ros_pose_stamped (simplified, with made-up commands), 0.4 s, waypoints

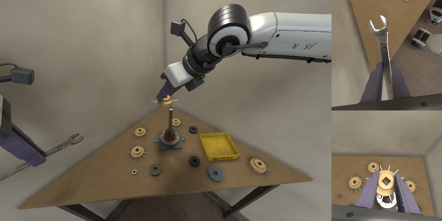R 517 -58 276, 52 35 -78, 56 -83 0, 32. L 359 289 222, 0 0 -100, -80 -60 0, 17. Base. Camera 154 -12 506, 77 -11 -64, -14 -99 0
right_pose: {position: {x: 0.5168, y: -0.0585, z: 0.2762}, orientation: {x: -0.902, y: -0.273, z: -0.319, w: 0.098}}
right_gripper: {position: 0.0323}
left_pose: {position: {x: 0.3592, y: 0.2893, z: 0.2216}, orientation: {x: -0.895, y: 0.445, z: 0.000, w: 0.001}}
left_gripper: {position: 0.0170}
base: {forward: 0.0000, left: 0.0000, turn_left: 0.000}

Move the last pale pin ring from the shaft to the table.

right_pose: {position: {x: 0.4787, y: 0.0343, z: 0.2350}, orientation: {x: -0.890, y: -0.312, z: -0.315, w: 0.111}}
right_gripper: {position: 0.0223}
left_pose: {position: {x: 0.3592, y: 0.2893, z: 0.2216}, orientation: {x: -0.898, y: 0.441, z: -0.005, w: -0.003}}
left_gripper: {position: 0.0000}
base: {forward: 0.0000, left: 0.0000, turn_left: 0.001}
